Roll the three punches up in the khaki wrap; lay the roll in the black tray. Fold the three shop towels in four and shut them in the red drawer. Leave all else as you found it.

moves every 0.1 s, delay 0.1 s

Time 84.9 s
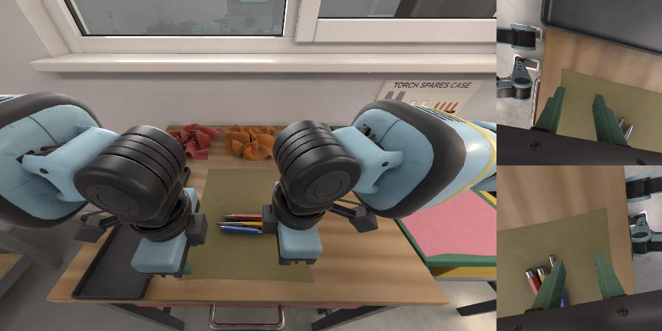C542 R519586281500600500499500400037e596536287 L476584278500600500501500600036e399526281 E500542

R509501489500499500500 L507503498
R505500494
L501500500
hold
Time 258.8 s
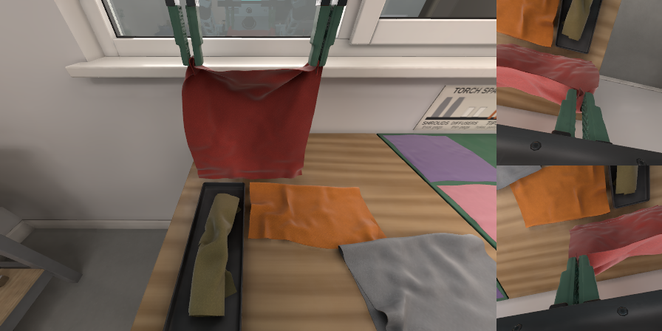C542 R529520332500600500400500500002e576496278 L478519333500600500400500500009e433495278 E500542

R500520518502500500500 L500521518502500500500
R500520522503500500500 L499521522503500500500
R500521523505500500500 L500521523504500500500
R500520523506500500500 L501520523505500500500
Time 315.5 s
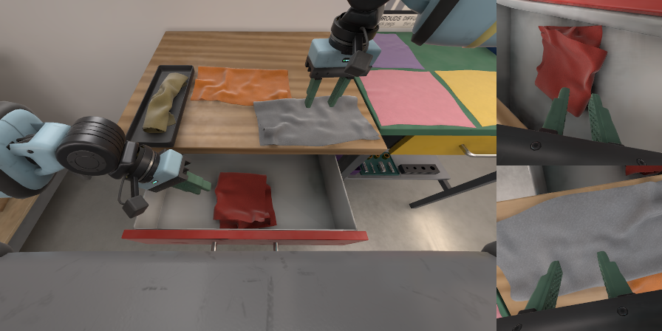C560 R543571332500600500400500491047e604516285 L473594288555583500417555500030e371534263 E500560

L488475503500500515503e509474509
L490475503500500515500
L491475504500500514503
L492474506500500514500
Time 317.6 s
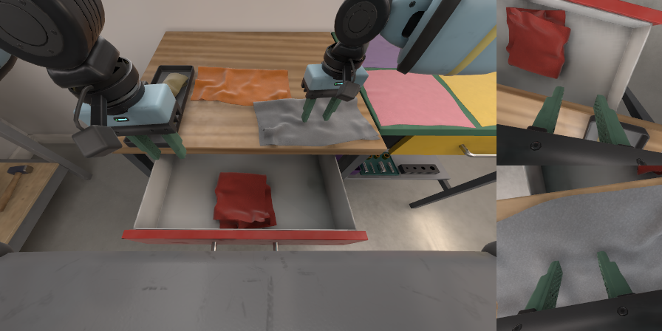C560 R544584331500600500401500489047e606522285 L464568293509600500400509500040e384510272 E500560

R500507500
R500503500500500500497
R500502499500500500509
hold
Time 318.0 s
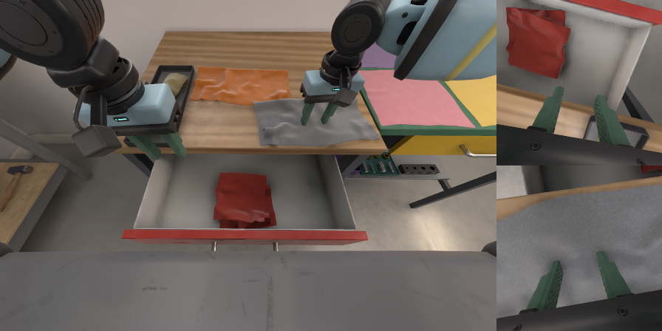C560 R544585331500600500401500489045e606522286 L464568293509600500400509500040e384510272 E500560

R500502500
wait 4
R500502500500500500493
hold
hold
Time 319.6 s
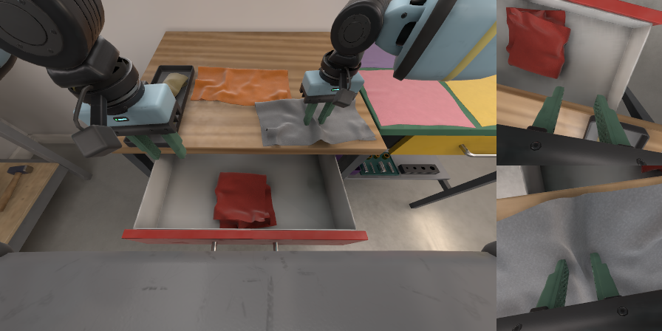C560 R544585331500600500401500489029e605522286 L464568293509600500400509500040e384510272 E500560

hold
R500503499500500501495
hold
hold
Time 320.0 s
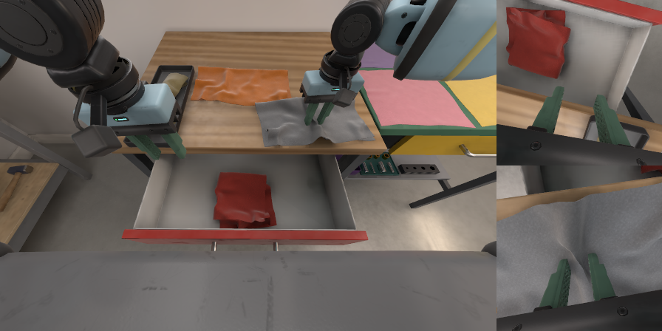C560 R544585331500600500401500489024e606522285 L464568293509600500400509500040e384510272 E500560

hold
R500502500500500500494
hold
hold
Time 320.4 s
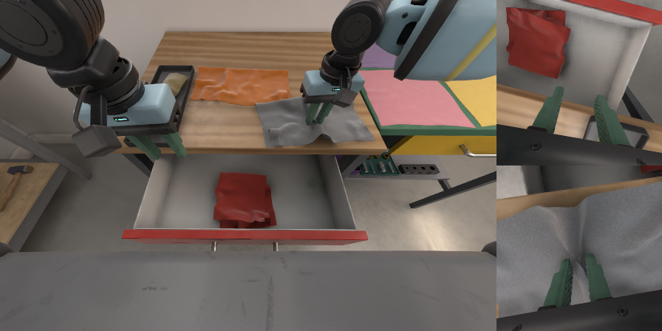C560 R544585331500600500401500489019e606522285 L464568293509600500400509500040e384510272 E500560

hold
R500503500500500500494
hold
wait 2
R500503500499500500496
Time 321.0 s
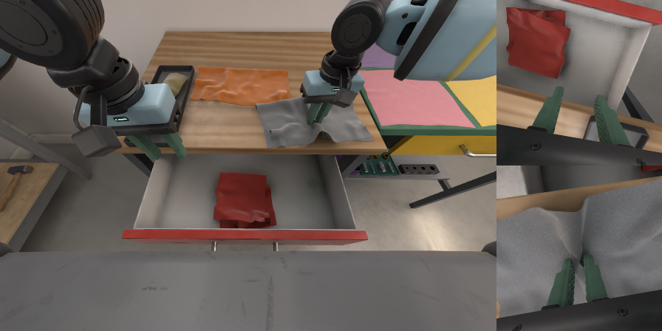C560 R544585331500600500401500489014e606522286 L464568293509600500400509500040e384510272 E500560

hold
hold
hold
R500503499500500500494
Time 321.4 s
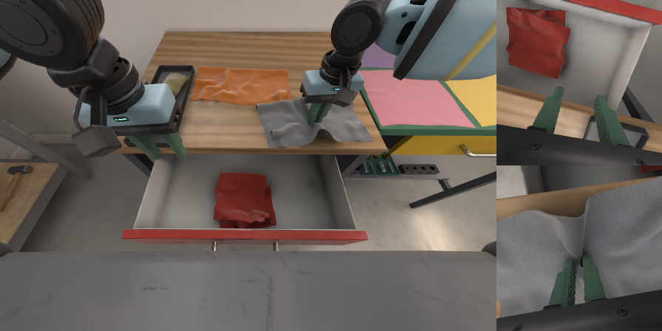C560 R544585331500600500401500489009e606522286 L464568293509600500400509500040e384510272 E500560

R500503499500500500494
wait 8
R500500500
R500497500
R500493500
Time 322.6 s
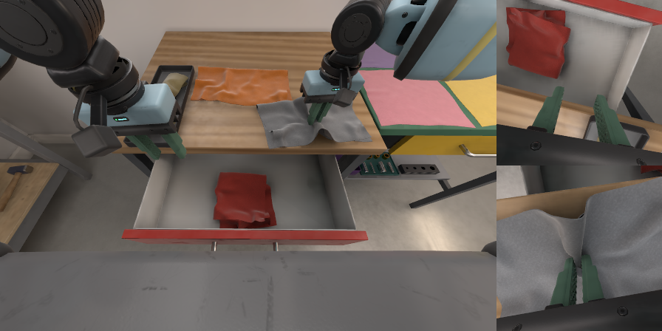C560 R544585331500600500401500489008e606522285 L464568293509600500400509500040e384510272 E500560

R500490500
R500488500
R500488500
R500487500
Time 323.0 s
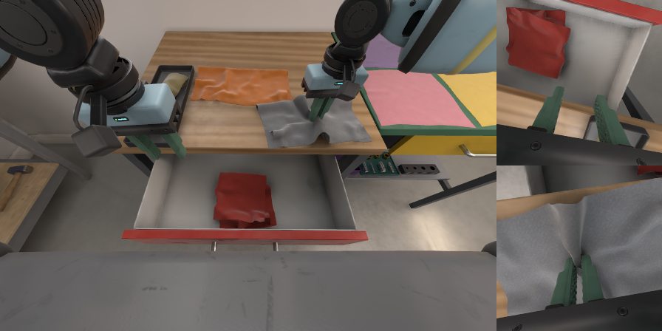C560 R544580331500600500401500489008e606520285 L464568293509600500400509500040e384509272 E500560

R500486500
R500484500
R500483500
R500481499
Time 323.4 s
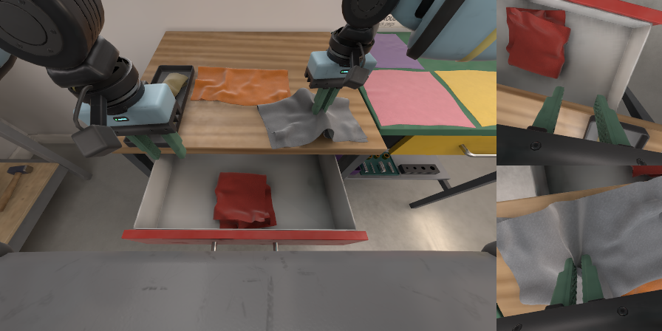C560 R544574331500600500401500489008e606517284 L464568293509600500400509500040e384509272 E500560

R501479499e499488497
R501478499e499488497
R500477499e498490498
R500477499e498488497
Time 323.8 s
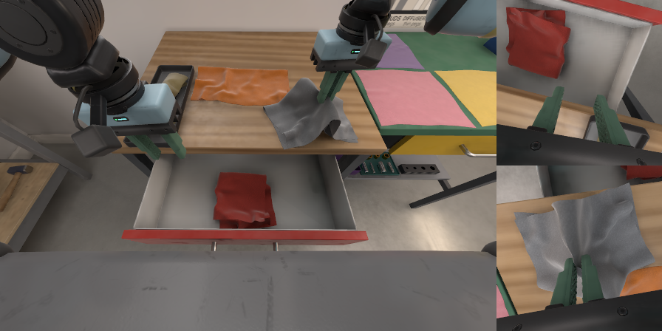C560 R544564331500600500401500489008e605513283 L464568293509600500400509500040e384510272 E500560

R500477499
R500477499500501500500
R500476498
R501475498500501500500
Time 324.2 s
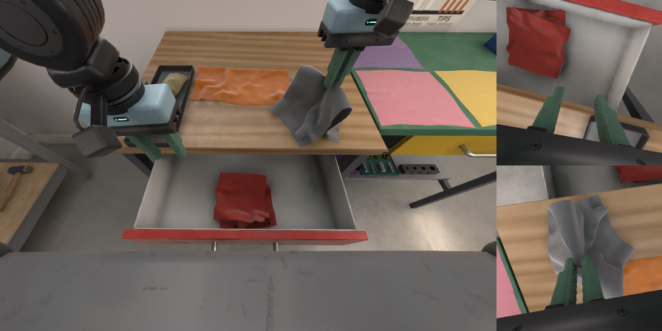C560 R544553330500600500400500490008e604508282 L464568293509600500400509500040e384510272 E500560

R501475497
R500475496499501500500
R501478495
R501482494499501500500
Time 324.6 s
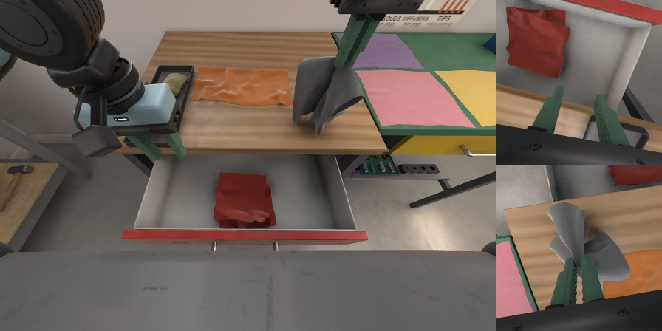C560 R545544329500600499400500491008e603504281 L464568293509600500400509500040e384510272 E500560

R501486493499502500500e500490495
R502490489499502500500
R502493483499502500500
R504495476498501500500
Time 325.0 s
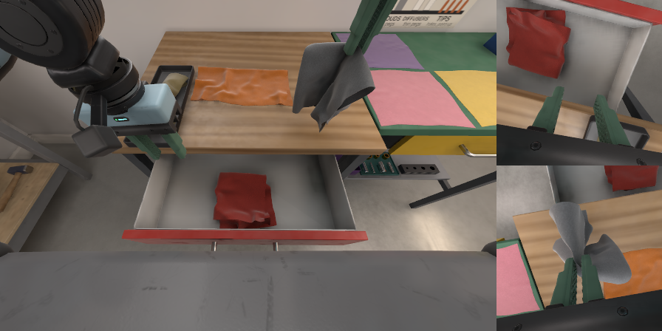C560 R546538325500600498400500494008e605501279 L464568293509600500400509500040e385510272 E500560

R504496471498501500500
R504497470498502500500
R504499469498502500500
R504500471498501500500e513497488
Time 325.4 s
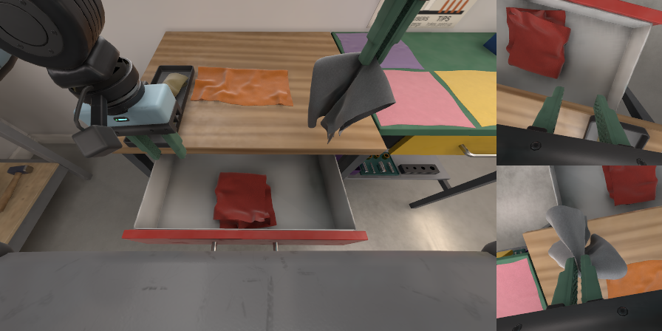C560 R547537313500600496400500496007e611501274 L464568293509600500400509500040e384510272 E500560

R504501472498502500500
R504502472498502500500
R504504473e512506492
R503505476499501500500e510510496
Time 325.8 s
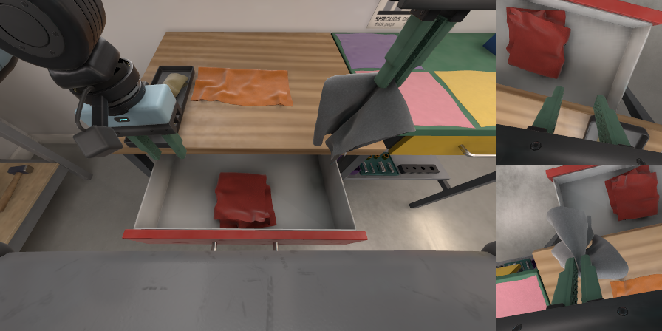C560 R549538300500600494400500499007e617501269 L464568293509600500400509500040e384510272 E500560

R503506480e509510497
R503509485499501500500e508507496
R502512488
R502516490500500500500
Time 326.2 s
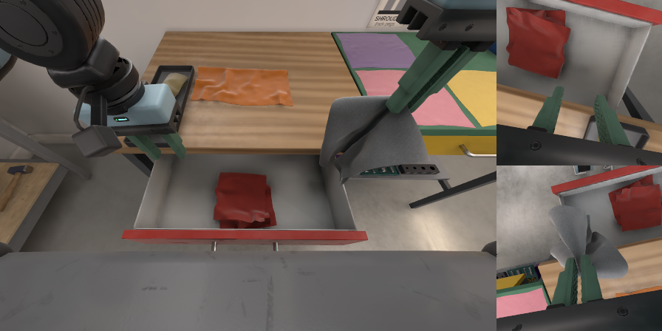C560 R550541292500600493400500500007e620505268 L464568293509600500400509500040e384510272 E500560

R502518492501500500500
R502517494
R501513495
R500507497
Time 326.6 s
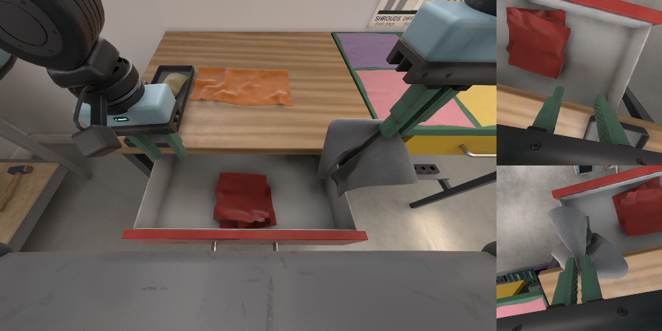C560 R551548289500600494400500500007e623508267 L464568293509600500400509500040e384510272 E500560

hold
hold
hold
hold
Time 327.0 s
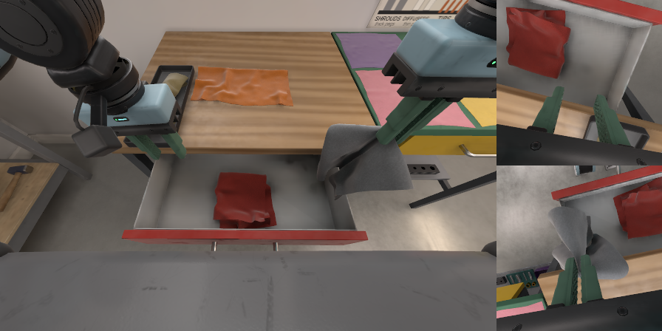C560 R551549288500600494400500500007e623508267 L464568293509600500400509500040e384510272 E500560

hold
hold
hold
hold
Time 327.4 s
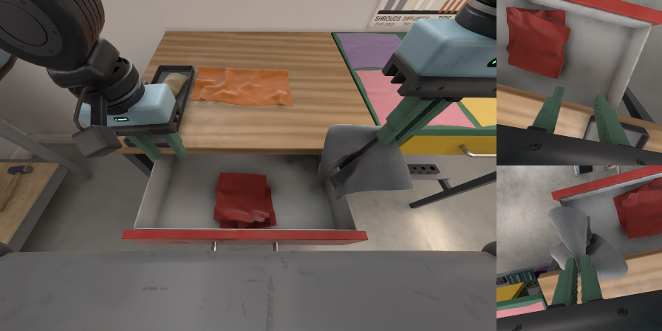C560 R551549288500600494400500500007e623508267 L464568293509600500400509500040e384510272 E500560

hold
hold
hold
hold
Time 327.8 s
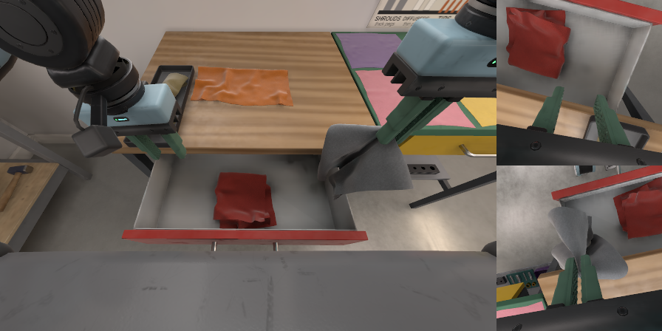C560 R551549288500600494400500500007e623508267 L464568293509600500400509500040e384510272 E500560

hold
hold
R500495501500499500500 L500496503500503499500
R499491502500498500500 L500491506501507497503
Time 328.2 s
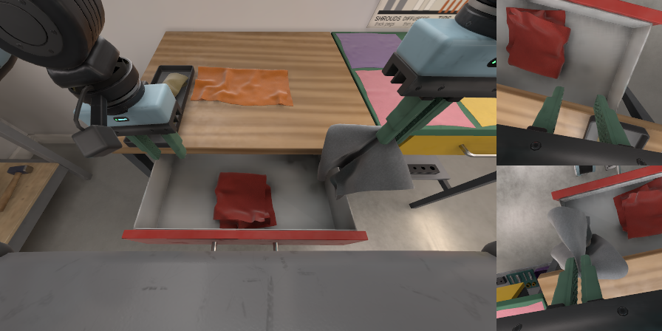C560 R551549288500600494400500500007e623508267 L464568293509600500400509501040e384510272 E500560

R498487502500498500500 L500487508501510496500
R498485502500497500500 L501485510501511495500
R498484503499497500500 L501484511502513495500
R498485504499497500500 L501483511503514494504
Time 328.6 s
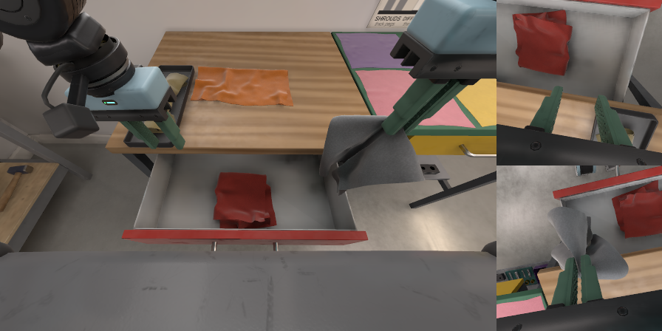C560 R551543289500600494400500496007e621505268 L464562297516599500403515516043e383510271 E500560

R497486504500497500500e495492501 L501482512503514494500
R496488504500496501500e494492501 L501482512503514494500
R495490507500496501500 L501482512503514493500
R494492510500496500500 L501483513504514493504
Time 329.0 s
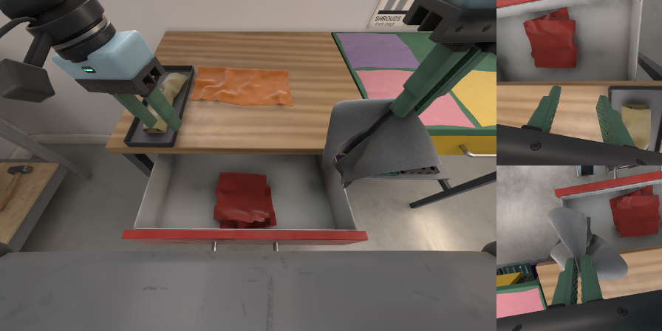C560 R549537291500600493400499491007e618502269 L465554303525597500410523538047e381512270 E500560

R491492514501495500500 L502483513504514493500
R489493518502494500500 L503483513504514493503
R487493520502494500500 L505483513505514492500e501500501
R486494522502494500500 L507483514506514492500
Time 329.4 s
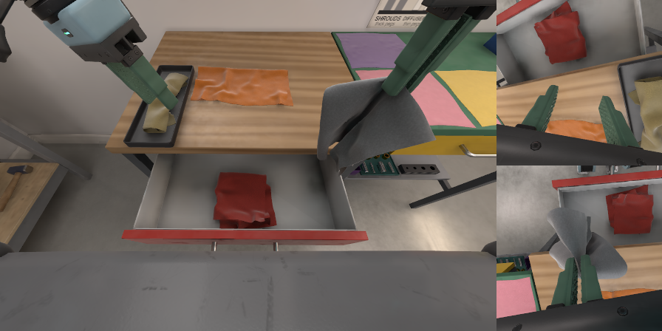C560 R545534298500600495401499483007e612501273 L466546308535594499423529557054e381513271 E500560

R485494523502494500500 L508483515507514491500
R485495522502494501500 L510483515507514491504
R486496521502494501500 L511483515507513491500
R488497519502495500500 L512483514507513491500
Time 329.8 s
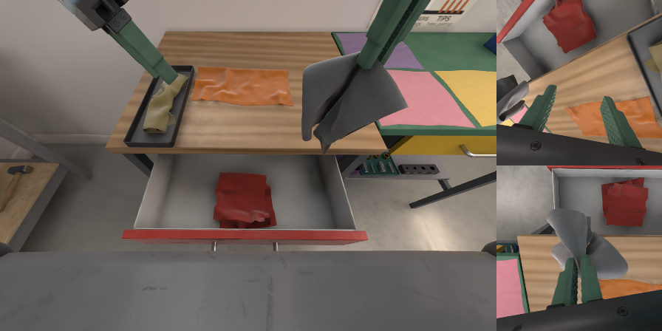C560 R538531307500600497403499474007e604500278 L470538315547588500442531575058e383514273 E500560

R489498516501495500500e486496506 L512485513508513491500
R489499513501495500500 L512486511508512491500
R490499512501495500500 L512488509508511492500
R491500511501495500500 L513490507508511492500
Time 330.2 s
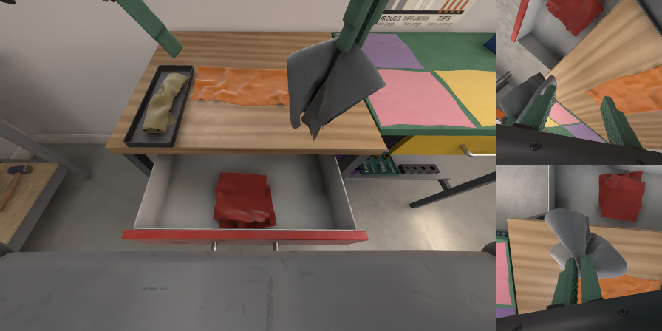C560 R533530314500600498406499467007e598499281 L475532320559581500461528588058e386516276 E500560

R491500511501496500500 L514491506508510493500
R490500511501496500500 L515492505509510493500e505500504
R491499510501495500500 L517492504509510493500e506501505
R492499509501495500500 L518493504509509494500
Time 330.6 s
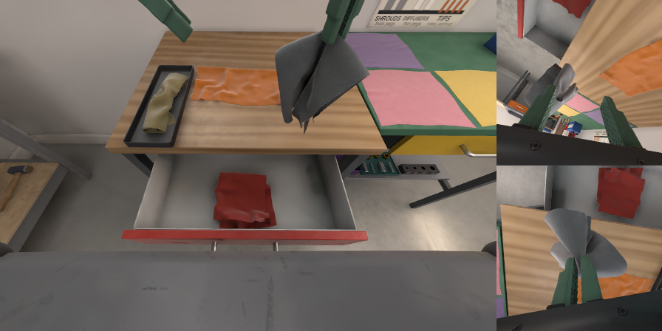C560 R529531319500600499408500460007e593499284 L481528322567574500479519596058e389518279 E500560

R492500509500496500500 L517494504509508494500
R492500508500497500500 L517494503508508494500
R493500507501497500500 L516495502507508495500
R494500506501497500500 L515495502507507496500
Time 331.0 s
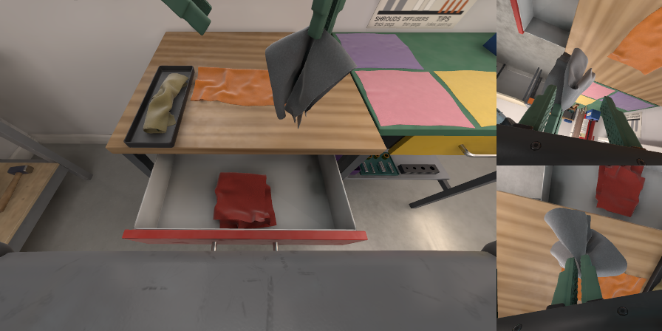C560 R526531323500600499411500455007e588499286 L489525324573568500493508599058e393520282 E500560

R496499505 L512496502506505496500
R497499504500498500500 L509497502505503497500
R497500502
R499500501
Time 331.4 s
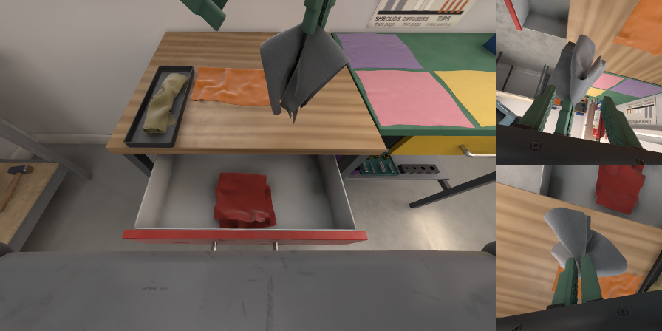C560 R524531325500600500413500452007e586499286 L493524325576565500500500600058e395521284 E500560

hold
hold
E500498
E500482
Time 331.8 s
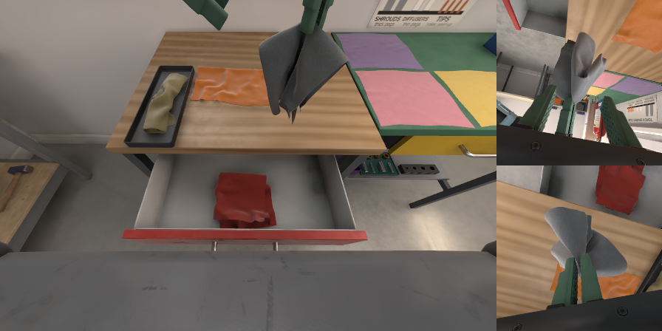C560 R524530325500600500413500452007e586500286 L493524325576565500500500600058e394521284 E500560

E500457
E500435
E500432
E500451
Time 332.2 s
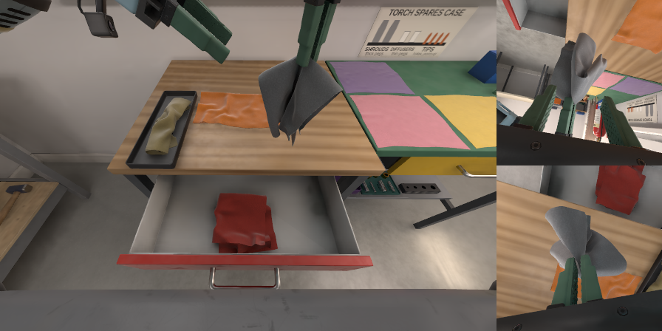C549 R524534322500600500412500452007e586503284 L493527322576565500500500600058e394525281 E500549

hold
hold
hold
hold
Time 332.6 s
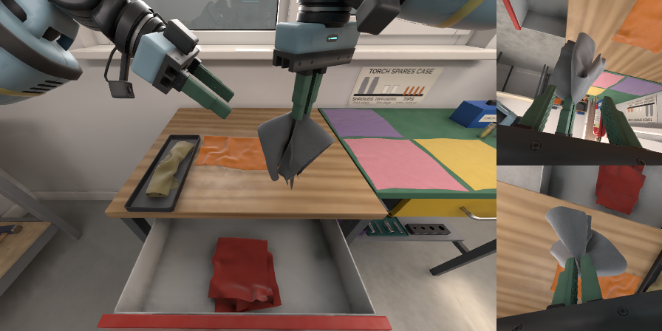C542 R524537320500600500412500452007e586506282 L493530320576565500500500600058e395528279 E500542

hold
hold
L505504500500501499505
L510508501500501498508
L513511501500500497500
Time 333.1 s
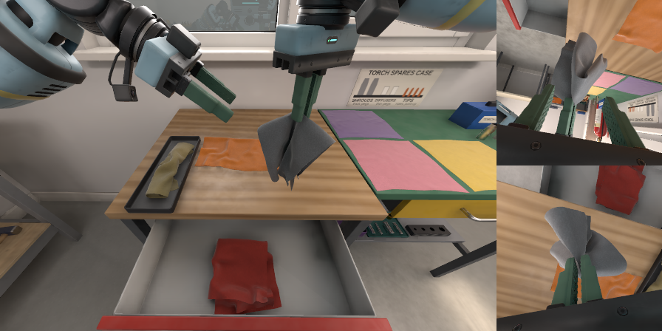C542 R524537320500600500412500452007e586506282 L496532321578563499501500600066e395529280 E500542

L515512501500500497500
L516512501500500497500e504505503
L516513501
L516513501500500499500
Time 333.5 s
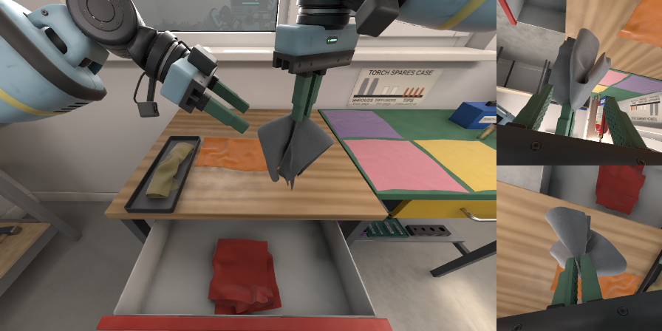C542 R524537320500600500412500452007e586506282 L502537321580560499501500600066e398532282 E500542

L517514500500500499503
L517513500
L517513500500500499500
L515511500
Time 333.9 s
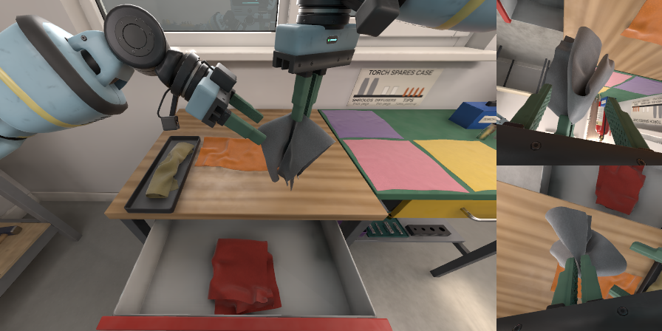C542 R524537320500600500412500452007e586506282 L511543321581559499501500600069e402535284 E500542

L511509500
L506505500
hold
hold
